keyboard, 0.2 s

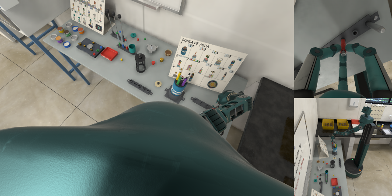R 468 790 285, 1 100 0, -14 0 -99, 13, tips 0 -14 152, 13 8 152, -13 7 152. Base. Head 15 67. Camera 1688, 0 92 40, 100 0 0

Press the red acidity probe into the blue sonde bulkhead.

> r2 e1 x13 thumb 0 -2 0 index -1 -1 0 middle 1 -1 0
